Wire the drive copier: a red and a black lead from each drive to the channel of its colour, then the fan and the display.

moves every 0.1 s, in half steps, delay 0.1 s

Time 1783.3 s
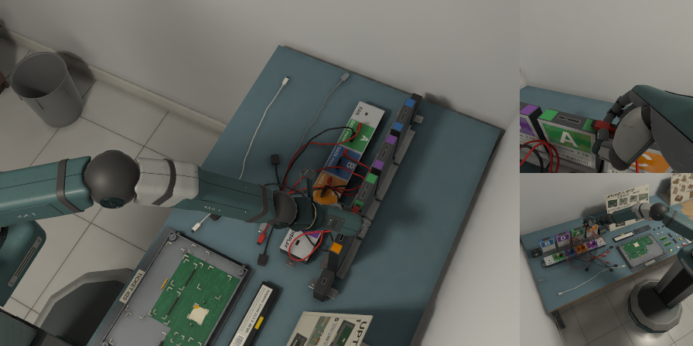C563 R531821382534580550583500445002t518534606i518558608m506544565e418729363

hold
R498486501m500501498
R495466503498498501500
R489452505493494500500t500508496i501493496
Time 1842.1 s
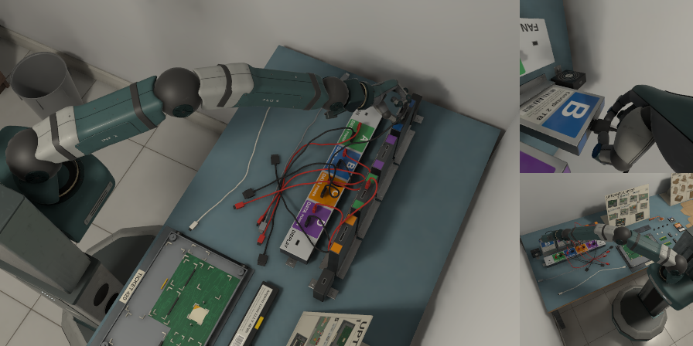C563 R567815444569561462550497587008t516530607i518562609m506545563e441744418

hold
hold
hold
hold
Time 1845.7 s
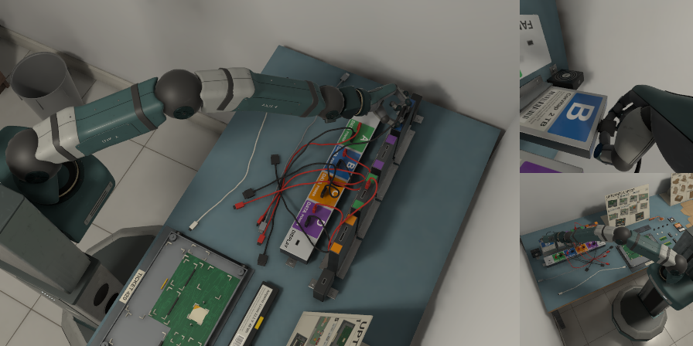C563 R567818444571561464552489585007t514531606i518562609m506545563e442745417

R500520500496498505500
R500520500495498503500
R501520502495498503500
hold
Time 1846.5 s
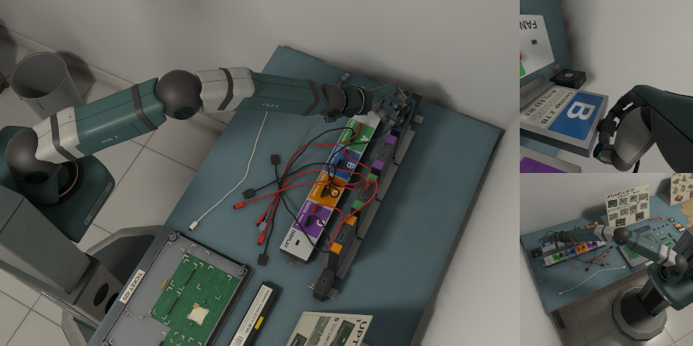C563 R567818443570561463551493586007t515531606i518562609m506545563e442745417

R501522502
hold
R498524501
hold
hold
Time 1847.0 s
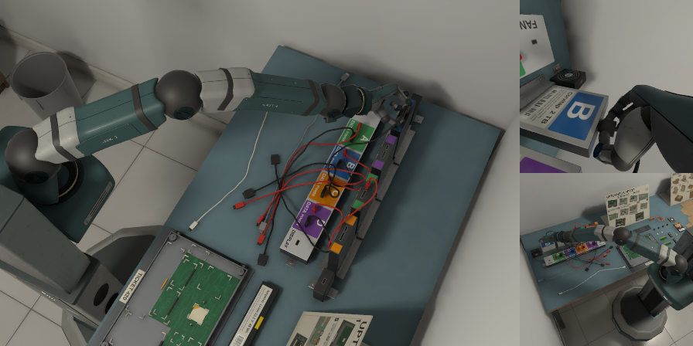C563 R567818443571561463551492586007t515531606i518562609m506545563e442745417

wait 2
R498526501
R498528501
hold
R500530503
hold
R498530501
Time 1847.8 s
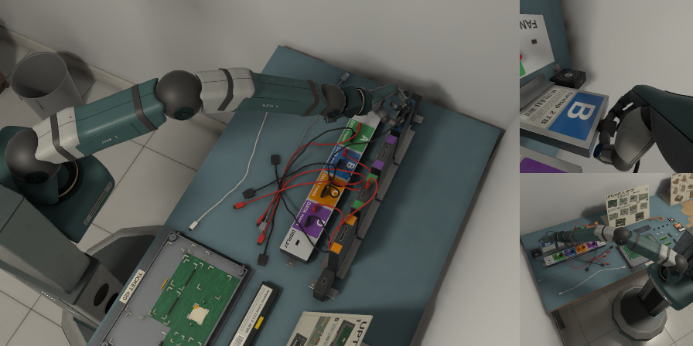C563 R567818443571561463551492586007t515531606i518562608m506545563e442746418

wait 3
R500532503497498502500
R500532503494496502500
R500532503493496500500
R500532503493496500500
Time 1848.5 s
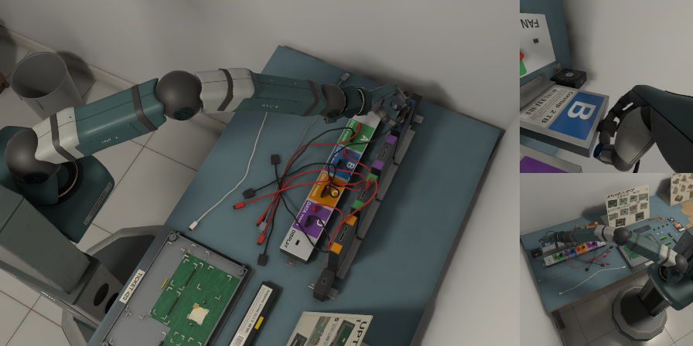C563 R567818443572559463550494586007t515531606i518562609m506545563e442746418

R500530503493496500500
R500526503492496499500
R498526501
R498526501496498501500
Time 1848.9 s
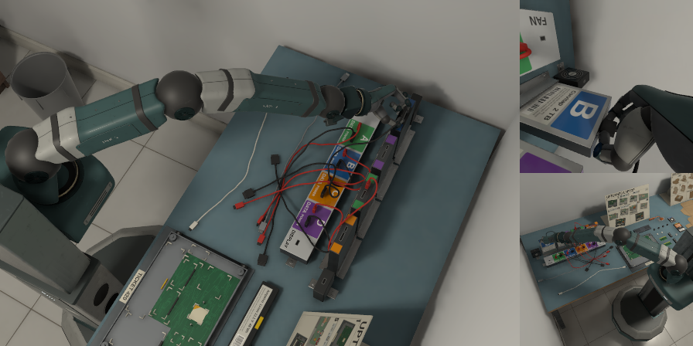C563 R567819443573557462548496588007t515531606i518562608m506545563e442746418

hold
R500528503
hold
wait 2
R498520501t505523486i506474483
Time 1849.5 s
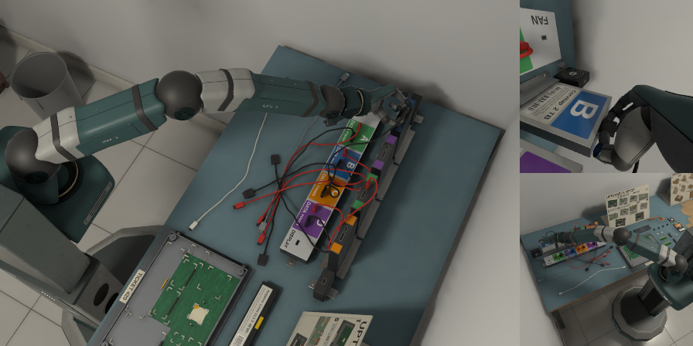C563 R567819443573556462548497588007t515531606i518562608m506545563e442746418

R498514501t504520488i505476485
R498508501t504519490i505477487
R500502500t504518490i505478487
R500498500t503517490i504479488
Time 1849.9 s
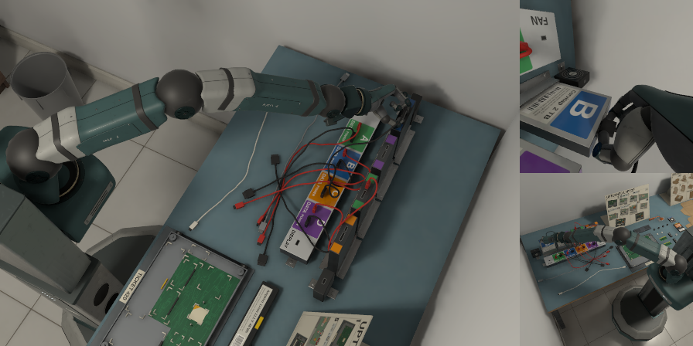C563 R567819444573557462548498588007t517531607i518562609m506545563e442745418

R499498498t502517491i504480489
R497496500t502516491
R497494500t502514492i503482490
Rt502516491i504481489
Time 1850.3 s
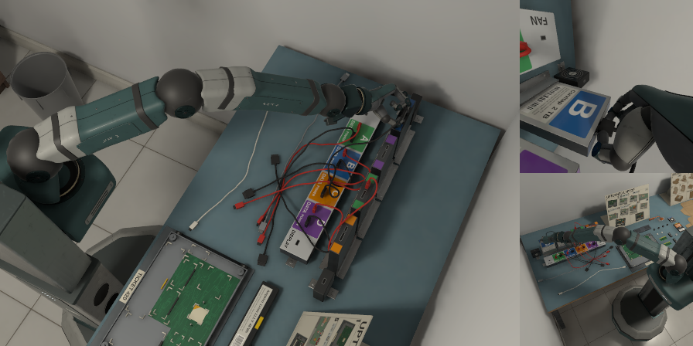C563 R567818444573557462548498588008t517531607i518562609m506545563e441745418

Ri503481489
R499494498t501515491
hold
Rt501512494i502485492
R498498501t500504499i500494498
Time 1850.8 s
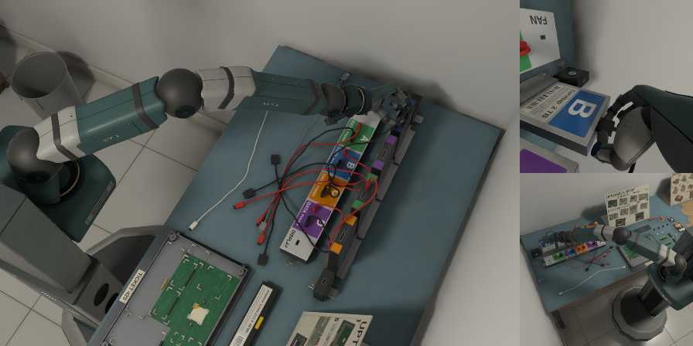C563 R567818443573557462548498588008t518531607i520562609m506545563e441744418

R498500501t499499500i498501500
Rt499497501i498503500
R500502500t499495500i499505499
Rt499494500i499506498m500499505
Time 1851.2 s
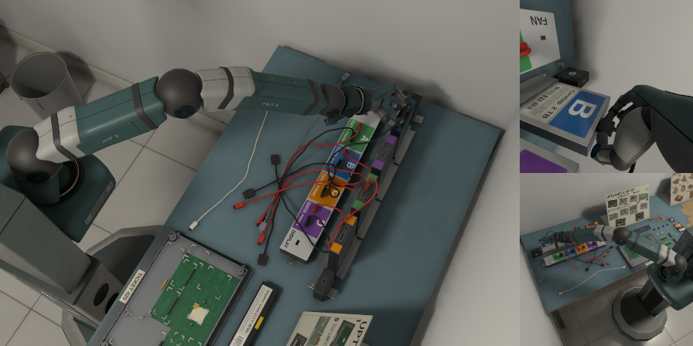C563 R567818444573557462548498588012t517528608i518566609m506545563e442745418

Rt500496499i499504498m500498507
Rt500500499i499501499m500499509
hold
Rm500501504
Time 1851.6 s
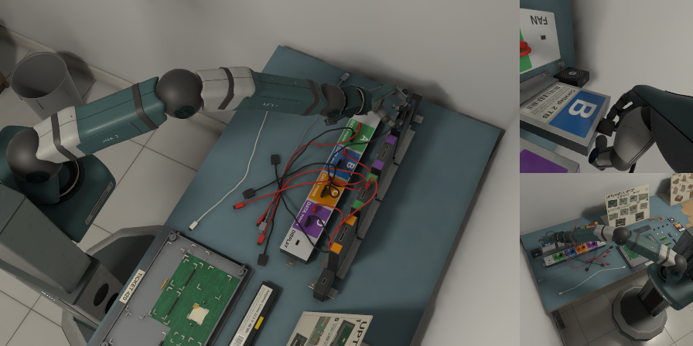C563 R567818443573557462548498588016t517525607i517569608m506543571e442745418

Rm500501503
R500500500m500500503
Rm499500503
Rm499500503
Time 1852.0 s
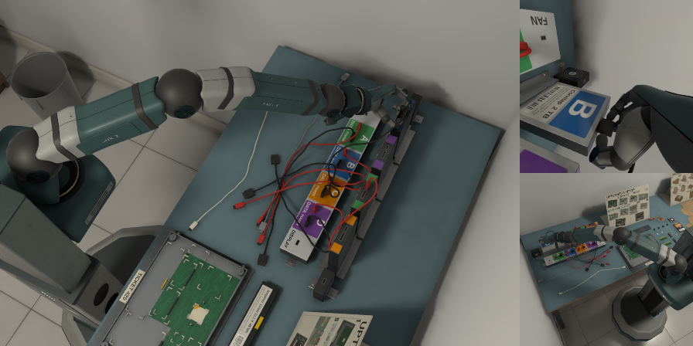C563 R567818444573557462548498588015t517526606i517569608m506543574e441745418

R497492502
R489478505m500501502
R481458511501498502500
R472444515m500500499
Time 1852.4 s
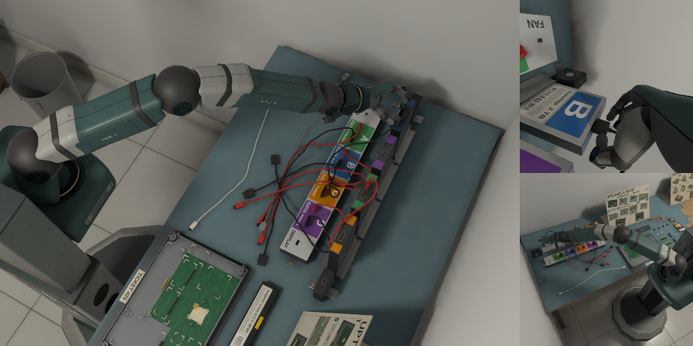C563 R565814445573557462547498588015t517526606i517569608m506544576e440739418

R456448504499498506500m500500498
R438470478496500515500
R429496452494504522500
R427522436493506525500
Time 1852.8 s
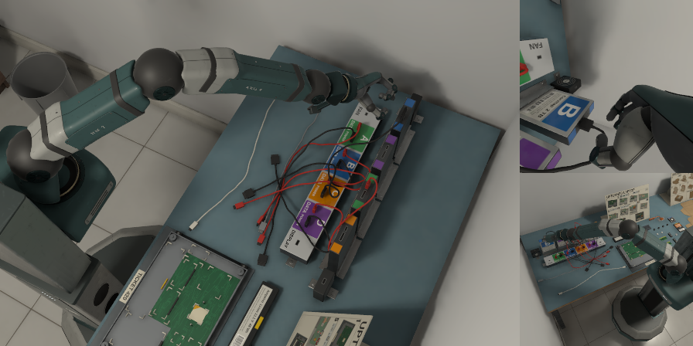C563 R553807441568562461547504588015t517526606i517569608m506544574e433724416

R428538431491506526500
R428544431493508527500
R426544430493508527500
R422542433494508526500
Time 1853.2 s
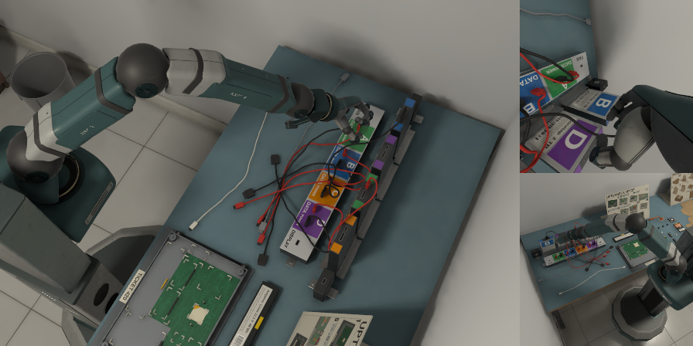C563 R537816427554571455549517585015t517526606i517569608m506544574e429716411

R419536435494506526500
R417534439494506526500
R414532441494506526500
R410530444496506525500
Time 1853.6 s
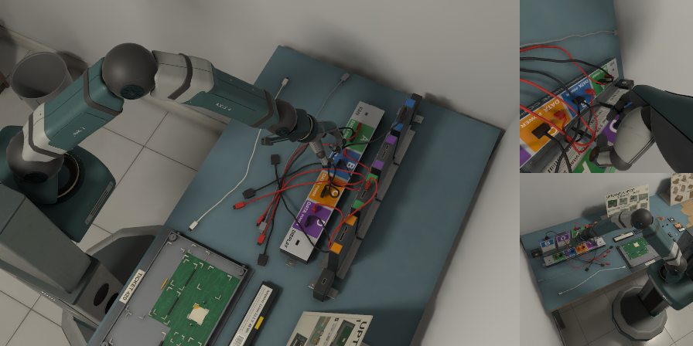C563 R518823415538577450549530582015t517526606i517569608m506544574e425710407

R407526446496506525500
R407524449496506525500
R405522453496506525500
R404520455497506524500
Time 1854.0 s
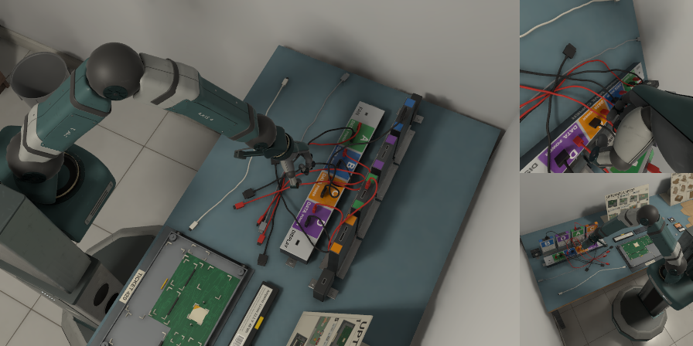C563 R497829404522581446546540579015t517526606i517569608m506544574e420704403

R424514466497504520500
R462508481498502511500
hold
hold
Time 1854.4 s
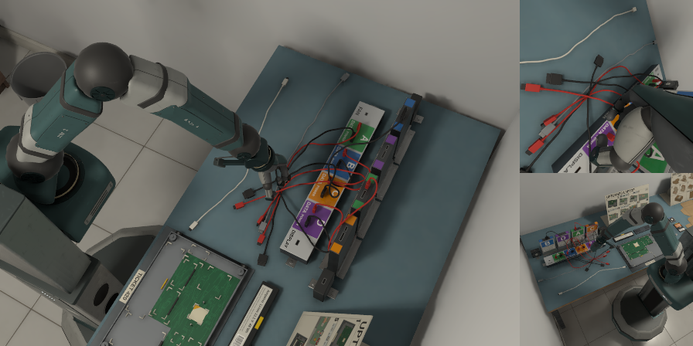C563 R487831400514582445543545578015t517526606i517569608m506544574e418702401

hold
B503500500
B511500500
R501500502 B523500500
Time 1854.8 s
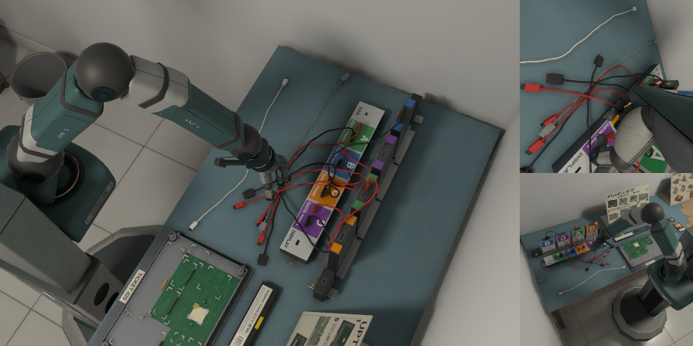C563 R488830401514582445544545578015t517526606i517569608m506544574e419702403

B535500500
B545500499
B553500499
B559500499
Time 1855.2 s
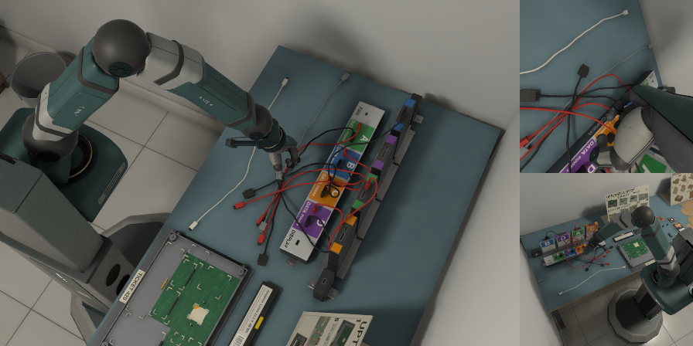C563 R496830417514582445544545578015t517526606i517569608m506544574e427702419

B564500499
B567500499
B566500499
B563500499
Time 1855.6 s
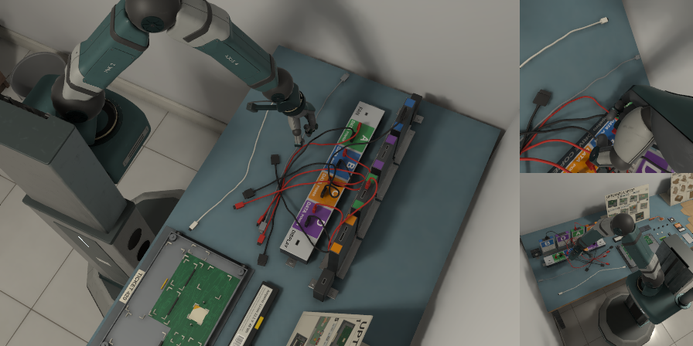C563 R508831442514582445544545578015t517526606i517569608m506544574e439702444

B557500499
B550500499
B541500500
B531500500
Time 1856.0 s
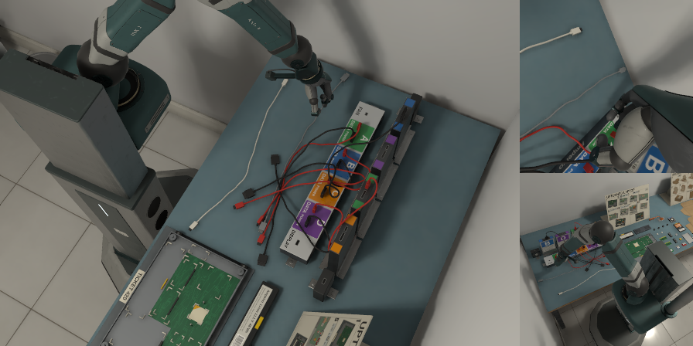C563 R518831461514582444544545578015t517526606i517569608m506544574e449702463

B519500500
hold
hold
R497502492500500503500t500501500i500499500 B500500500
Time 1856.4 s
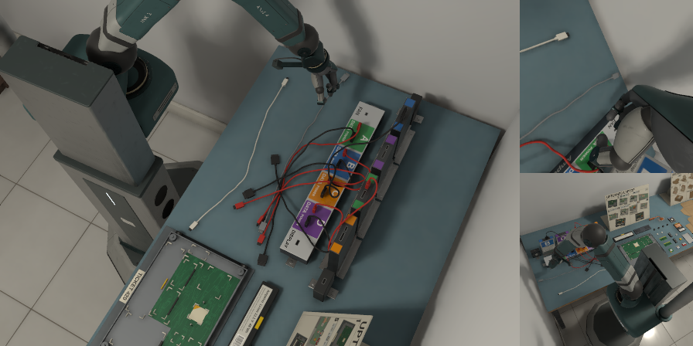C563 R520831465514582445544545578015t517526606i517569608m506544574e451702467

R488516467495496514500t500502499i500497499
R477530438492490526500t501509497i501491497m500500498
R467534417492488533500t501503499i501496499m501500500
R463534415495488534500t501509497i501491496m500500498
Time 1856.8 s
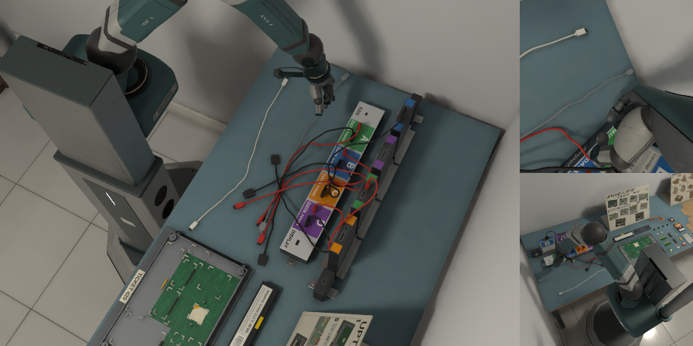C563 R515836454504581441531555577007t517531605i518563606m506543573e455706463

R460532421497488534500t500497502i499503502m500500501
R456528423500488534500
R453524425505488534500
R451522429506488533500m500500501
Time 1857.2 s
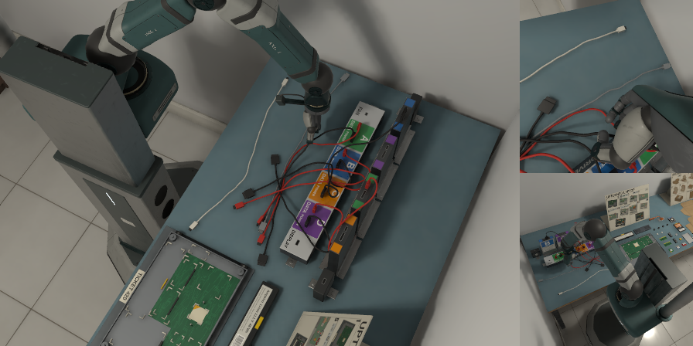C563 R506842438489580441510560579010t517529606i517565608m506543574e460712454

R449520436509488533500
R448518442513488532500
R448514446515488531500
R446512450518488529500
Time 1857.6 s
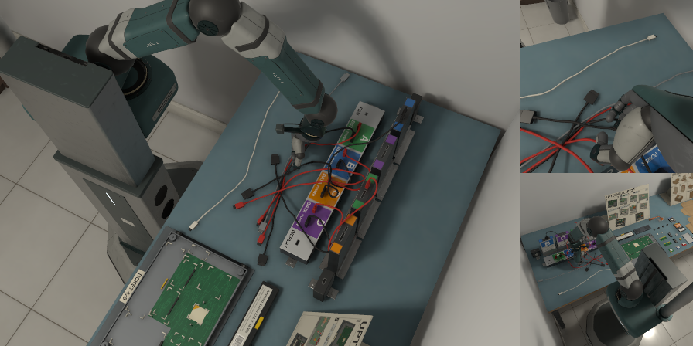C563 R494846424476581446488552584011t517528606i517566608m506543574e462718443

R446510453520490528500
R446508455522492526500
R446506460523492525500
R447504464526492523500
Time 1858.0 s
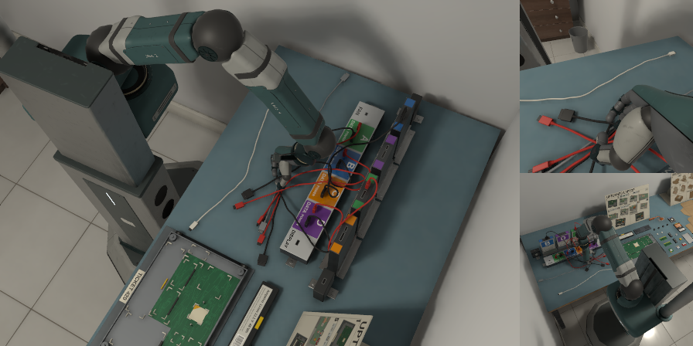C563 R481848414463583458474534590011t517528606i517566608m506543574e463725433

R448502466528492522500
R449500468530494520500
R449500470531496519500
R455498476529496516500
